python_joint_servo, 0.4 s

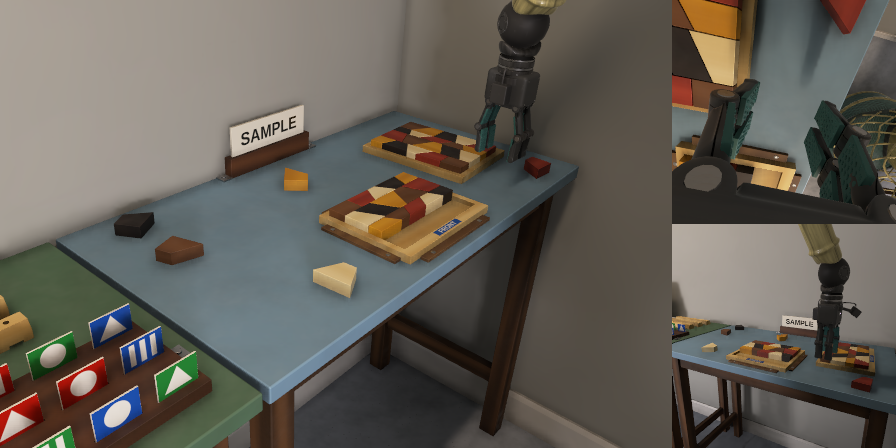R joints 155 11 -44 122 18 -34 57, 472 -589 83, 1 0 -100, -90 43 -1, 58. Torso joints 477. Camera 440 600 530, 25 -84 -48, -95 -31 4
arm.servo_j([2.712, 0.188, -0.762, 2.134, 0.316, -0.588, 0.988])
arm.gripper.move(0.058)
torso.move(0.477)

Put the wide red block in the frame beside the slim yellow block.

arm.servo_j([2.730, 0.301, -0.905, 2.087, 0.260, -0.582, 0.899])
